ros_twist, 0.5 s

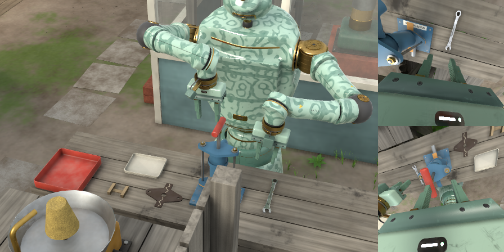R 532 -16 352, -2 5 -100, -3 -100 -5, 50. L 516 175 217, -1 -10 -99, -2 99 -10, 40. Base. Camera 1803 385 1316, -75 -28 -60, -33 94 -2

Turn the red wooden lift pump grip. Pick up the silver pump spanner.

right_twist: {linear: {x: 0.000, y: 0.064, z: -0.075}, angular: {x: -0.06, y: -0.01, z: 0.05}}
right_gripper: {position: 0.050}
left_twist: {linear: {x: -0.047, y: 0.038, z: -0.214}, angular: {x: 0.17, y: 0.01, z: -0.01}}
left_gripper: {position: 0.040}
cmd_vel: {linear: {x: 0.000, y: 0.000}, angular: {z: 0.000}}
